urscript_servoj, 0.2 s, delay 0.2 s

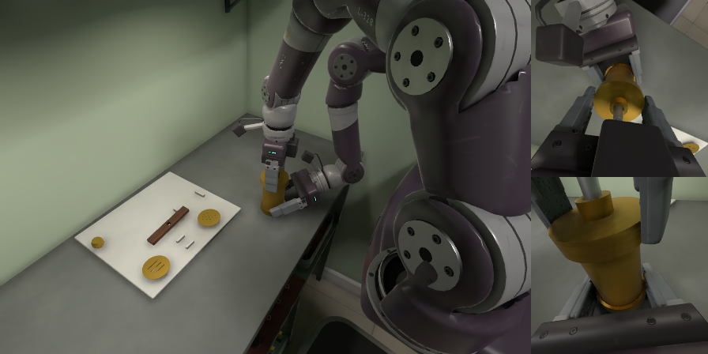R joints -4 65 38 97 -44 -82 166, 423 -12 21, 57 73 -37, 78 -62 -1, 66. L joints -29 32 31 85 1 31 -128, 420 -14 110, -1 -1 -100, -40 92 0, 71. Torso joints 789. Base. Camera 111 437 575, 46 -61 -65, -78 -63 4
servoj([-0.0643, 1.1273, 0.6656, 1.6844, -0.7735, -1.4226, 2.9045]) # right
rq_move(75) # right
servoj([-0.5094, 0.5595, 0.5486, 1.4855, 0.0164, 0.5480, -2.2332]) # left
rq_move(62) # left
set_torso([0.789])
set_base([0.000, 0.000, 0.0000])

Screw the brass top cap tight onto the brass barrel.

servoj([-0.0597, 1.1274, 0.6641, 1.6830, -0.7840, -1.4167, 2.9019]) # right
rq_move(102) # right
servoj([-0.5083, 0.5661, 0.5458, 1.4801, 0.0088, 0.5589, -2.3619]) # left
rq_move(30) # left
set_base([0.000, 0.000, 0.0002])
